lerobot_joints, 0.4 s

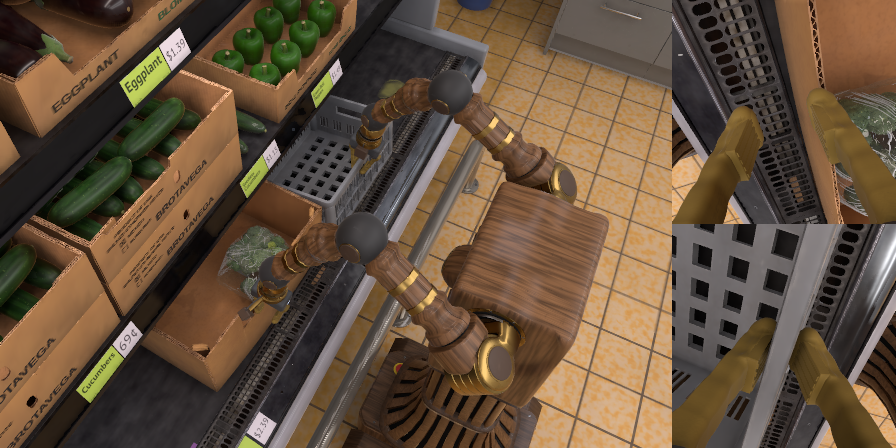R joints 130 -4 -14 96 29 -29 61, 520 -299 181, 13 -1 -99, -99 1 -13, 10. L joints 127 -9 -3 95 16 -24 80, 525 205 147, 14 0 -99, 99 -2 14, 32. Torso joints 323. Camera 112 780 1493, 23 -54 -81, -89 -45 4
{"right_j1.pos": 130.1, "right_j2.pos": -3.9, "right_j3.pos": -14.2, "right_j4.pos": 96.1, "right_j5.pos": 28.9, "right_j6.pos": -29.5, "right_j7.pos": 60.7, "right_grip.pos": 10, "left_j1.pos": 126.7, "left_j2.pos": -8.7, "left_j3.pos": -2.7, "left_j4.pos": 94.7, "left_j5.pos": 16.3, "left_j6.pos": -23.6, "left_j7.pos": 80.3, "left_grip.pos": 32, "t1.pos": 322.7}

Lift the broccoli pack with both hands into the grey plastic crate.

{"right_j1.pos": 130.6, "right_j2.pos": -3.9, "right_j3.pos": -14.1, "right_j4.pos": 96.7, "right_j5.pos": 29.0, "right_j6.pos": -28.9, "right_j7.pos": 60.5, "right_grip.pos": 0, "left_j1.pos": 120.2, "left_j2.pos": -7.7, "left_j3.pos": -3.4, "left_j4.pos": 85.7, "left_j5.pos": 15.4, "left_j6.pos": -25.8, "left_j7.pos": 78.8, "left_grip.pos": 48, "t1.pos": 322.7}
